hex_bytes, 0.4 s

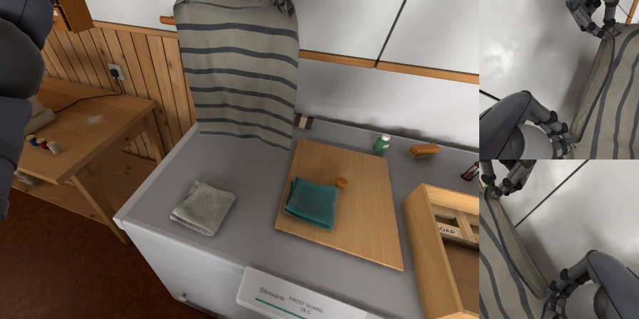R 85 75 545, 10 92 37, -26 -33 91, 0, tips 16 41 125, 25 51 125, 6 48 126, -10 43 56, -22 42 51. L -118 76 607, 11 93 36, -82 29 -50, 0, tips 14 -38 125, 24 -50 125, 6 -49 126, -10 -43 56, -22 -42 51. Base. Head 0 45. Camera 541, 2 71 71, 100 -2 0

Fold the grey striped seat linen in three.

800800800800800800FFF800800800800800800800800800800800800800800800800800800800800800FF8800800800800800800800800800800800800800800800800800800800800
